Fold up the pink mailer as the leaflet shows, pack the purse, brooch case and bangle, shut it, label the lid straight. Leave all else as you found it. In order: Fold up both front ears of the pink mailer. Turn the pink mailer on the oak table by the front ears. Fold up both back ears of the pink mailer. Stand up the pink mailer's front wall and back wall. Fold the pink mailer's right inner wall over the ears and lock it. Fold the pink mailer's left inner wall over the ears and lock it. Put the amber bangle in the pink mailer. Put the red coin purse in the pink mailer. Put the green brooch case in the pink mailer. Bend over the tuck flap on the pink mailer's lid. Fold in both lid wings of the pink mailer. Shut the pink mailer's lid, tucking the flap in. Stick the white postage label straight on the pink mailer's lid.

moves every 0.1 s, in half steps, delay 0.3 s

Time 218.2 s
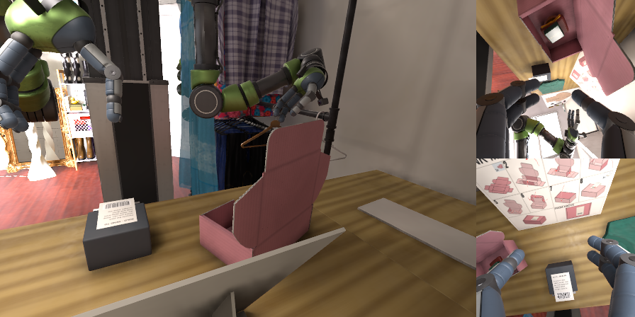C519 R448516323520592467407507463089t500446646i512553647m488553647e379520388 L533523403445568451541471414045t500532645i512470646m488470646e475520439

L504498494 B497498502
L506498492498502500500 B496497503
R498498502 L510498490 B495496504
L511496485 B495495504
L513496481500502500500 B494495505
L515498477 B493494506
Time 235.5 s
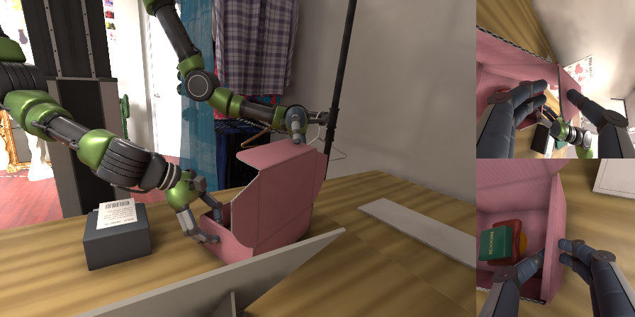C519 R492583357558579482447521418007t500487645i512511646m488511646e375512383 L538541387488539409473410466026t500523646i512480647m488480646e469510459

R460438508496494498500i500507500m500507500 L514460541508500504500t500508500i500494500m500493500
R472442497486482495500t500485499i500514500m500514500 L521468523497498476500t500516501i500487500m500486500
R483448487478468491500t500478499i500520500m500520500 L530478507486496451500t500522500i500479500m500479500
R491454480471460489500t500475499i500525500m500525500 L538484494481494435500t500526500i500474500m500475500
R495458478469454489500t500475500i500527500m500527500 L542486490479494427500
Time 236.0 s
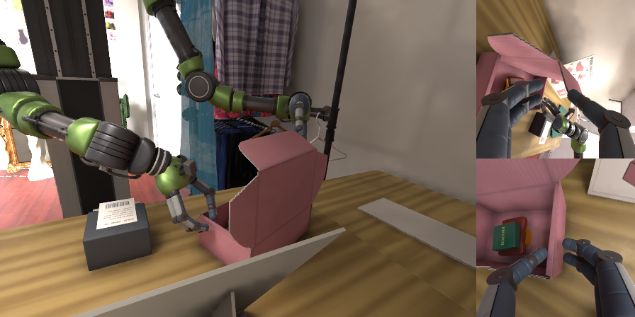C519 R486575358559579483448520417023t500479646i512519646m488519646e367515386 L541534397485545412479411458037t500527645i512473647m488473647e468510462

R497460480469454489500t500483500i500520500m500521500 L542484490481496423500
R497460480469454489500 L540484490482498421500
R497462484469454489500t500496500 L540482490484500421500
R497466484469454489500 L542480490486502421500
R497468484469454489500 L542480490490504420500
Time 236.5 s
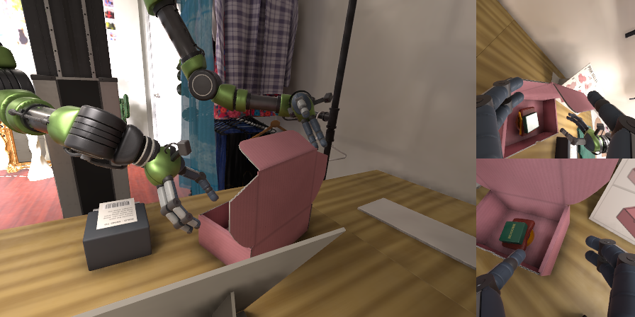C519 R485566355569571486474506404089t500446645i512552647m488552647e365516385 L549531396506537407443425467091t500555645i512446647m488447647e470509462

R499468484469452489500 L542480492494506420500
R499468482467452489500 L540480492498508420500
R501468484467452489500 L540478492502508420500
R501468484469454489500 L538476492506510420500
R501468484469454489500 L538476494510510421500
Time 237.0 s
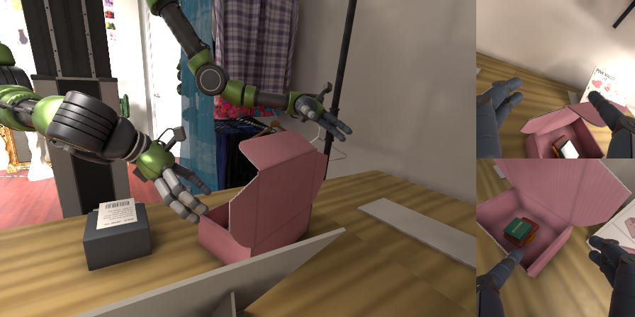C519 R486559352577564495505486401094t500444645i512554647m488555647e368514381 L559528394520522405412462472093t500555645i512445647m488446647e477505461

R503468482469454489500 L536476494515512423500
R505470482469454489500 L534476494517514423500
R507468482469454489500 L530478495521516425500
R509468482470454491500 L528478497525518427500
R511468481468454491500 L524478497531520429500
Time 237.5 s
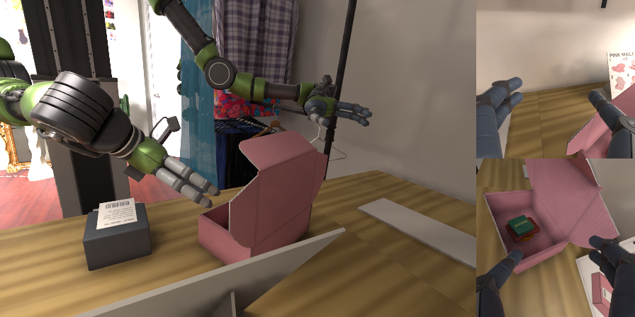C519 R487553349581558507533464413094t500444645i512554647m488555647e373511376 L567524393524516404403514478093t500555645i512445647m488446647e485499460

R511466479467454489500 L520476495535522430500
R511466479469454489500 L516478495537524432500
R513466479469454489500 L510480496539528436500
R515466479469452489500 L506482496541530440500
R517466477469452489500 L502484496544534444500
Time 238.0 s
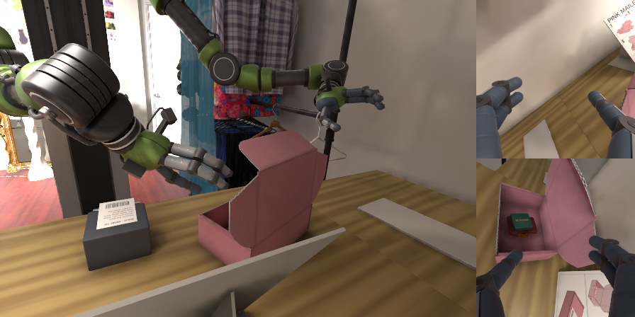C519 R489547345581555521554445436094t500444645i512554647m488555647e380506371 L572520392520523405421561498093t500556645i512445647m488446647e489496458

R517466477469454489500 L496488494546538448500
R517466477469454489500 L490490494548542452500
R517466477467454489500 L486492493548548456500
R519464479467454489500 L484494493546552460500
R519466479467454489500 L480500493544556464500
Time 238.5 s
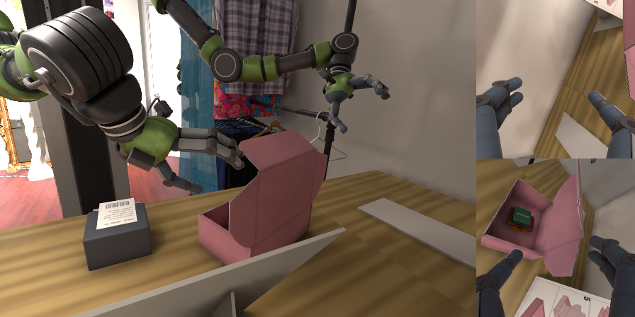C519 R493541341576554535564430468094t500444645i512554647m488555647e389499365 L573518391512544411453582534093t500556645i512445647m488446647e491493454

R521466479469454489500 L478502493541560468500
R521468479469454489500 L474506493537564470500
R521470481469454489500 L472508491533566474500
R521472481467454489500 L470510491531570479500
R519474483467454489500 L470512491527572483500
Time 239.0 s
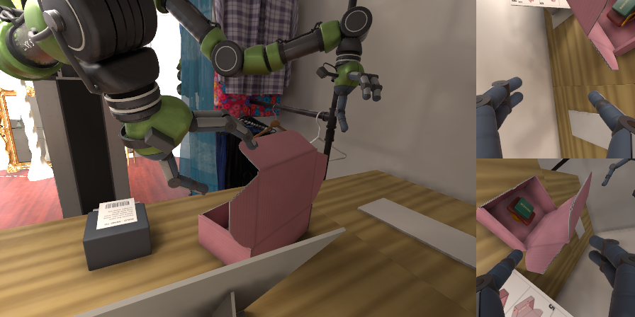C519 R497535337568558546563422504094t500444645i512554647m488555647e397491360 L570519390496567426493574567093t500556645i512445647m488446647e493489446

R519476485467454489500 L469514489521576485500
R519478487469454489500 L471516489516578489500
R518482491469454489500 L469518489510580494500
R518486495469452489500 L472520491504580496500
R516490497469452489500 L472522491498578500500
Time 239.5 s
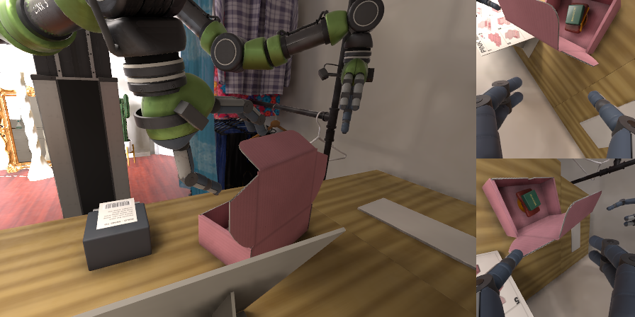C519 R502530333556563553550423539094t500444645i512554647m488555647e404481357 L565522388475581447537558572093t500556645i512445647m488446647e494485439

R514494499467454489500 L474524491492578502500
R512500503467454487500 L476524491488578507500
R508504508473460489500 L480520493486566507500
R504502506482474493500 L486514495490544506500
L490506498494522502500
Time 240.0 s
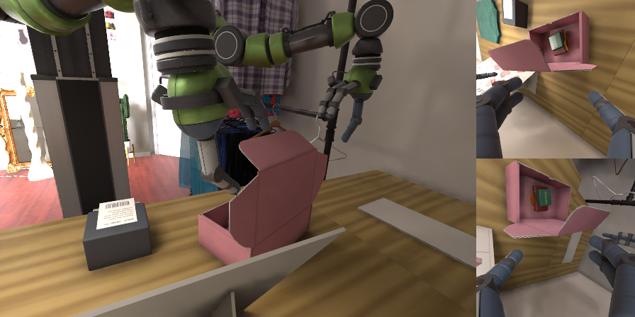C519 R506529332544571555527431567094t500444645i512554647m488555647e410473357 L559527387453582467570558543093t500556645i512445647m488446647e495482435

R496498502
L494498500
hold
hold
hold
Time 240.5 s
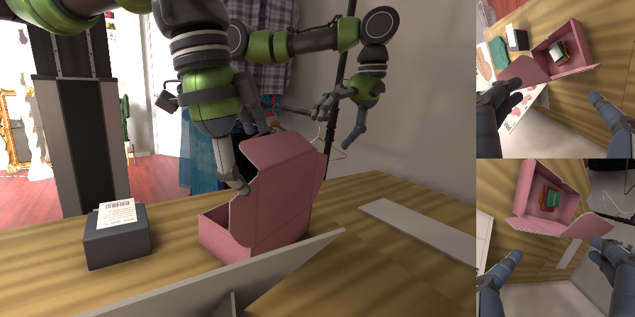C519 R507530333538575554514437577094t500444645i512554647m488555647e411472358 L557529386443579476576562522093t500556645i512445647m488446647e497478433

hold
R494496502
R492496504
hold
hold
R494498502
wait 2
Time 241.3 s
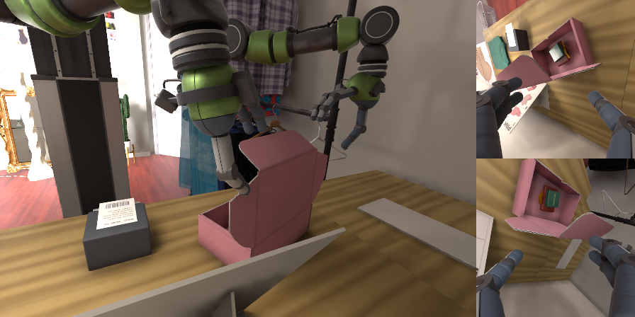C519 R507529333539575554514438577094t500444645i512554647m488555647e411473359 L557529386443579476576561522093t500556645i512445647m488446647e497478433

R494498500
R492500502502502500500 L494500498500500502500
R501516514 L482516493
R511534528 L467534487
R522548539 L455550484
R524550541498500498500 L453556486500502498500
R510542538488494497500 L458544496497506488500
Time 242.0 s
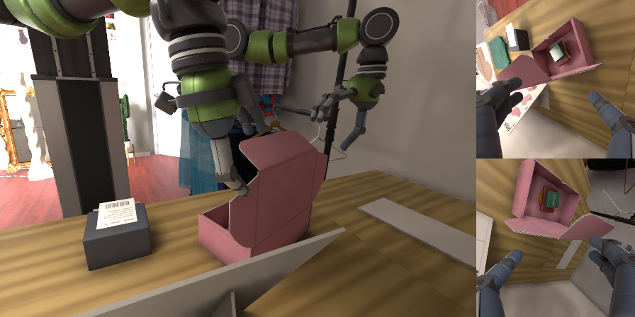C519 R507531334539575554515437576094t500444645i512554647m488555647e411474359 L556530385442578476575562522093t500556645i512445647m488446647e497478433

R492530534476490493500t500502500i500498500m500498500 L462532508495508474500t500498500i500502500m500502500
R477524531464488494500t500503500 L465522516494508464500t500496500m500503500
R469520529458492494500t500508500i500495500m500495500 L467518522494506458500t500498500i500501500m500502500
R471520525460498496500t500512500i500490500m500492500 L469518521498500462500t500498500i500501500m500502500
R475520521466506498500t500513500i500488500m500490500 L473518521501494470500t500493500i500505500m500505500
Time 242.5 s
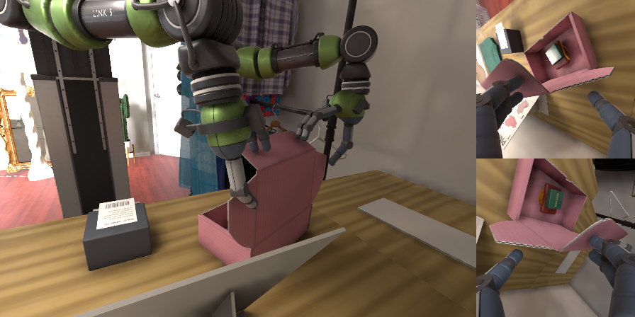C519 R510540341538577550511442581093t500445645i512554647m488554647e413474363 L549540384448582477580557519091t500555645i512446647m488447647e489488434

R477518519478514501500t500512500i500486500m500490500 L475516519503486484500t500498500i500501500m500502500
R479516517488522505500t500498500i500497500m500498500 L477512519506478496500t500495500i500505500m500505500
R479512517498524506500t500495500i500496500 L477510517506476506500i500505500m500501500
R481510517504526506500t500496500i500496500m500498500 L479508515506476510500t500495500
R481510519508524504500i500499500m500499500 L479508515505480512500t500496500i500505500
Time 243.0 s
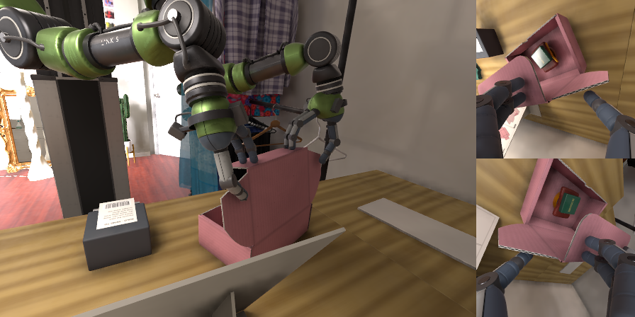C519 R505543345541586531512461591068t500460645i512547646m488544647e404490374 L544543388466591475590539521083t500549645i512449647m488450646e474502439

R483510519510522502500t500506500i500497500m500496500 L479506513503482512500t500495500i500505500
R483510519512520501500t500508499i500497500m500495500 L478506511501484514500t500495500i500505500
R485510521514518499500 L478506509499486516500t500495500i500505500
R489508519516516499500 L480506507497488516500i500505500
R493506516518514497500t500505500 L480504505497490518500t500494500i500505500
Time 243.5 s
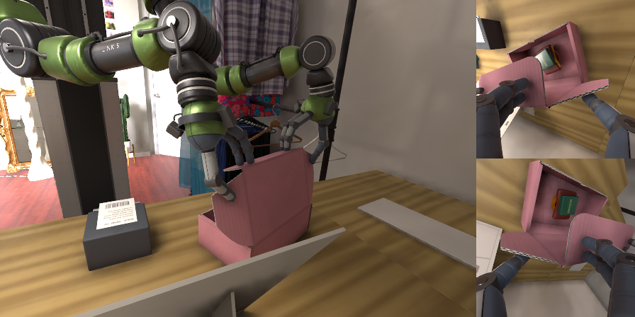C519 R502545348544586528526458587072t500456645i512544646m488546646e401494377 L541545390465590473583543534076t500546645i512456647m488450646e472504441

R497504514520510497500 L484504501495492520500i500505500
R497504512522508497500 L486502499495496522500t500497500i500500499
R498504510522502497500t500506500i500496500m500494500 L488502497495500522500t500495500i500504499m500504500
R500502508522498495500t500506500i500495500m500495500 L490500494495504522500t500494500i500505500m500507500
R502500508522492497500t500506500i500494500m500495500 L492498494495510520500t500493500i500506500m500507500
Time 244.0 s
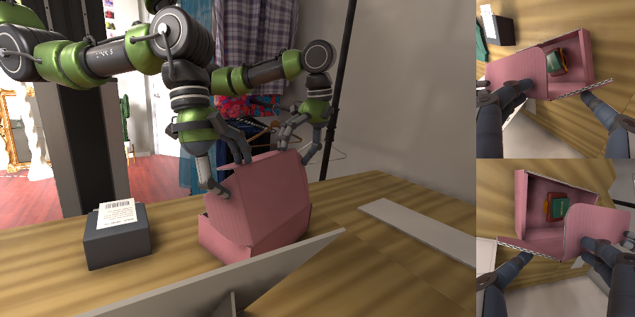C519 R501546351547582533533449579066t500460645i512543646m488543646e399496377 L538546391457585468575553539070t500543645i512461647m488451646e472504442

R504498506522484499500 L492496492497516520500t500494500i500505500m500506500
R504498506522480495500 L492500494495520520500t500494500i500506500m500506500
R502502506524476489500t500505500i500494500m500496500 L494502494489522521500i500505500m500505500
R500504504519482487500i500494500m500495500 L494504496489518517500t500495500i500506500m500505500
Rt500505499i500494500m500495500 Lt500495500m500504500
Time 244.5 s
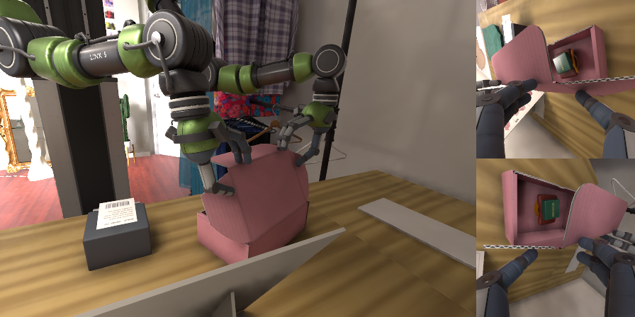C519 R502546353547575547529437572055t500466645i512539646m488537646e400494374 L536546390444576468569565533056t500536645i512467646m488458646e477501441

Rt500505499i500494500m500495500 Lt500496499i500505499
Ri500494499 L494498500498502502500
Rt500503500i500494500m500496500
Rt500503500 Lm500501500
R498498500 L498498500
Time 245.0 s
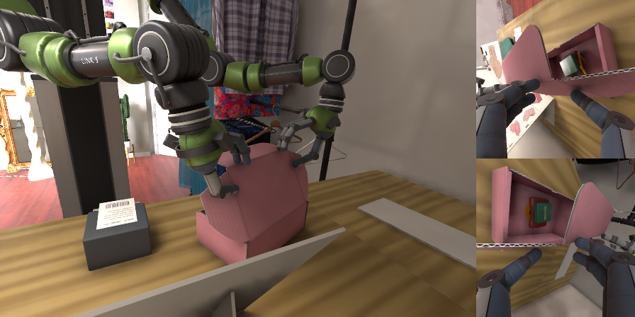C519 R502547354546567558518429568043t500472644i512535647m488531646e401492370 L535546389434569470565572523045t500529645i512470646m488464646e482497440

R508488492488494499500t500501500 L506490494495502488500
R517476483474488495500t500498500i500495499m500501500 L515478485491506474500t500503501i500498501m500505500
R521464475460484494500t500494501i500496500m500502500 L523468481488510462500
R515458471454482492500 L525462485486512457500
R503458468452482492500i500496500m500502500 L524460493486512457500
R491460468450482492500 L522462503486512455500
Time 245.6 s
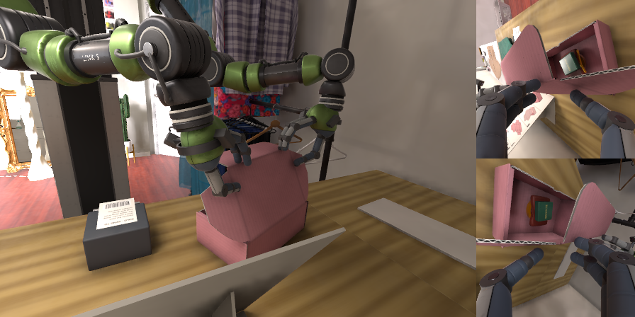C519 R503545353545569556516432571040t500474645i512534647m488528646e402491370 L536545389437571470568570521044t500529644i512471646m488466647e481497440

R479466469450482492500i500497499 L523466513486512455500
R467474467450482492500i500497499 L523470523484512455500
R454486464450482492500 L526480535484512455500
R446500462450482492500 L526488543484512455500
R440512465452482492500i500501500 L528498551486512457500
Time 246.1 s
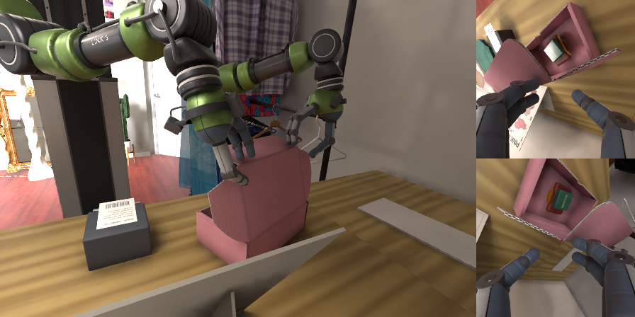C519 R505538346543582537503457590045t500469645i512531647m488530646e401494374 L542539387458584467587548510045t500532645i512469647m488469647e475503442

R436524465454482494500 L529508557486510457500i500501500
R437536469458484494500 L527518559486510459500
R439544473460484494500 L525526559486510459500
R453538482470488495500 L523534559488510460500
L521540555488508464500
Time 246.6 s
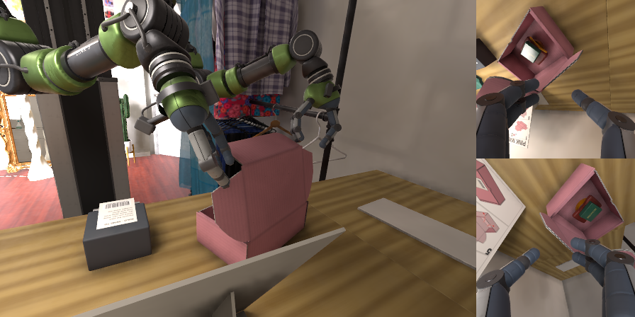C519 R495539339544588514490489599044t500469646i512529646m488530646e389504379 L549537395481590461598520498045t500532645i512469647m488469647e466510450

L514532541493506474500
L507522526495502484500
hold
hold
hold
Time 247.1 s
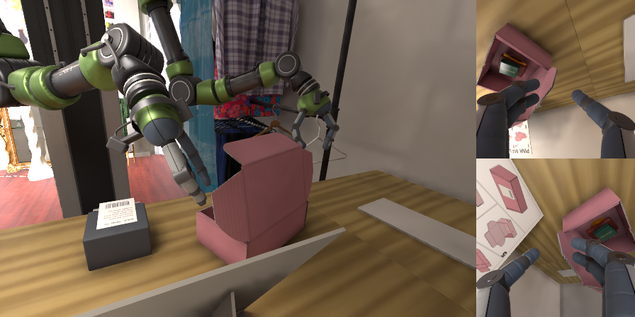C519 R487545335546589501482508598044t500469646i512530646m488530646e379510383 L554544406501589455600495492045t500532645i512470647m488470647e455515458

hold
R496498500
hold
hold
R498500498
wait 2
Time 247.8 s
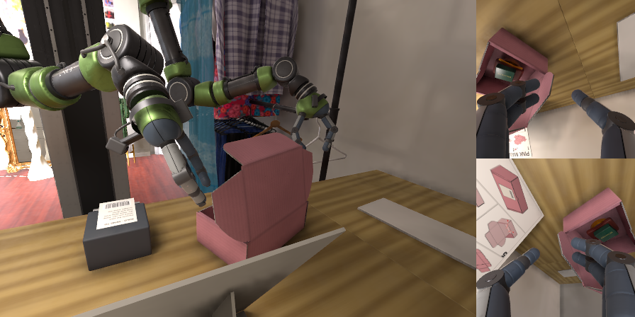C519 R487545334546589501482508598044t500469646i512530646m488530646e379510383 L555545408504589454599492492045t500532645i512470647m488469647e454516459

hold
R498498500
Rt500503500i500498500m500498500 Lt500498500i500503500m500502500
R506506506500502498500t500505500i500496500m500495500 L492504492t500495500i500506500m500505500
R515514513500504498500t500505500 L487514483498496500500
R523522519500506498500t500505500i500496500m500495500 L481522473498494500500t500495500i500506500m500505500
R527526523500506498500t500505500i500496500m500495500 L479526469498494500500t500496500i500505500m500505500
R529528523500508498500m500495500 L479526469498494500500t500496500m500505500
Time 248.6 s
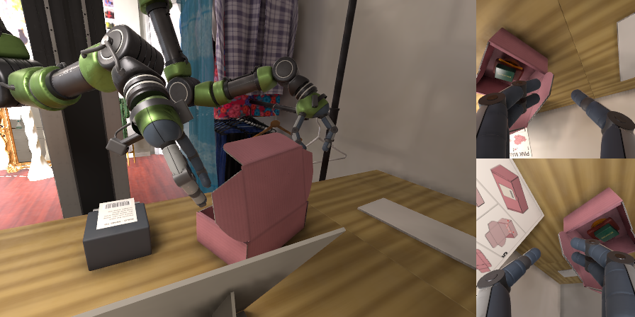C519 R488546334546589501482508598041t500471646i512528646m488529646e379510383 L555545407504589454599491492041t500530645i512472647m488471647e454516459

R529528525t500505500i500496500m500495500 L479526471498494500500t500496499i500504499m500503499
R521520521500506498500i500496500m500496500 L481520479498494500500t500499500i500502500m500501500
R509512516t500505500i500496501m500496500 L483512489t500499500i500502500m500501500
R499506512i500496500m500496500 L486506499t500493498i500506498m500506499
R492502510t500505500i500496500m500496500 L486502503t500496500i500505500m500504500
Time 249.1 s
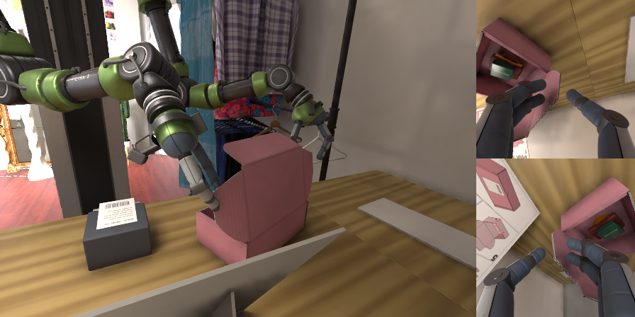C519 R493551338547588499487509599027t500478645i512523646m488521646e382509384 L551551402505588453600492495027t500523645i512479647m488478646e450517458

R492500510i500495500m500496500 L486500505i500504500m500504500
R492500510t500499500m500496500 L486500505t500496502i500503501m500503501
R492500510t500499500i500496500m500495500 L486500505t500497501i500504501m500504501
R492500510i500495500m500495500 L486500505t500502500i500505500m500504500
R492500510i500495500m500495500 L486500505i500505500m500505500
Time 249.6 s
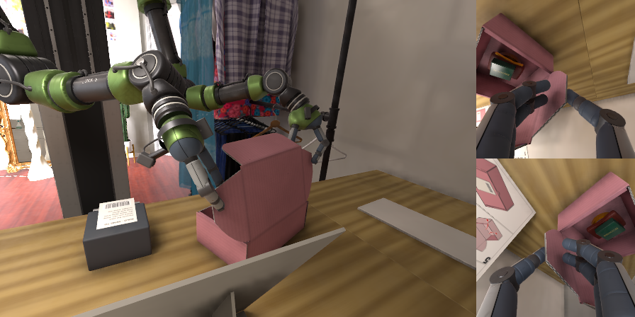C519 R494553341548588498488509599016t500484646i512517646m488516646e383509385 L549553401506588453600492497018t500519645i512484646m488482646e448517458

R492500510i500495500m500495500 L486500505i500506500m500505500
R494500508i500495500m500495500 Lt500501500i500505500m500505500
R496500508502500500500i500495500m500500499 L492498502i500506500m500505500
R495502514508506498500i500495500m500501500 L484500503498494506500m500506500
R493504526516512495500t500507497i500497498m500495498 L472504503495486516500i500501500m500501500
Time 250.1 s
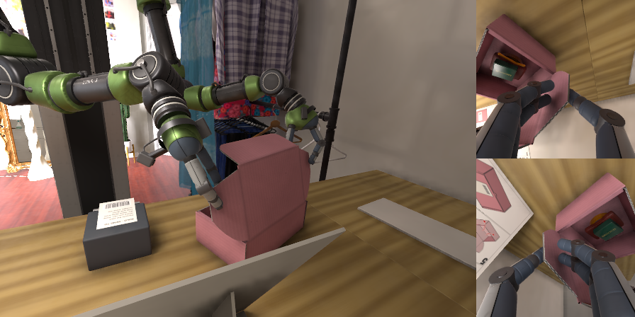C519 R494553343548588498488509599011t500482646i512511647m488510647e382509386 L547553401506588453600492497014t500520645i512490647m488488647e446518459

R491506532522522491500t500515494i500492496m500488496 L464504502491476520500t500493498i500504498m500504498
R494504534524530489500t500515494i500493496m500488495 L464504500487470523500t500487495i500508495m500507496
R497502530524536489500t500511496i500496498 L468502499487464523500t500486494i500509495m500509495
R501502528523538487500t500511496i500497498m500487495 L470502495485462523500t500488496
R503502526523540487500t500512495i500495497m500487494 L472502493485462521500t500489496i500504498m500510495
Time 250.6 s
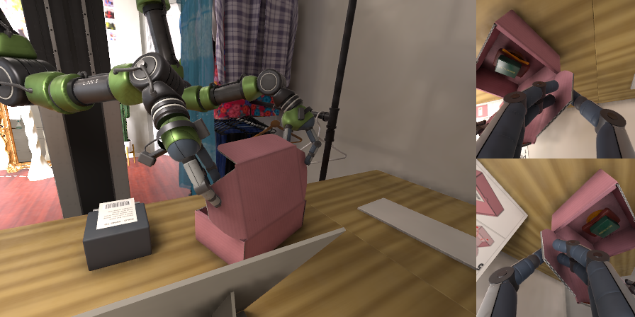C519 R493554346549587501494503600004t500485645i512504645m488508646e381510387 L544554402503587451600498503009t500521646i512496647m488493647e444518460

R505502526521540485500t500514494i500493496m500487494 L474502491485462519500t500488495i500505497m500511495
R505502526519540483500t500515493i500491495m500486493 L473502489483460519500t500486494i500507496m500512494
R507504524517540483500i500490495 L473502489481460517500t500485494i500509495
R507504524515540481500t500515493i500489495m500486493 L473502489479460515500i500510495m500512494
R507504526515540479500 L471504489479460513500
